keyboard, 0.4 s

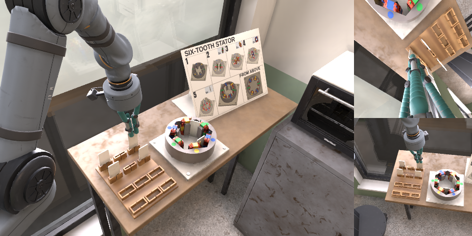R -110 613 602, 9 99 8, 67 0 -74, 7. Base. Camera 727, 4 67 74, 100 -6 0

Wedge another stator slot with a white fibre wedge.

> d37 r66 w16 x7
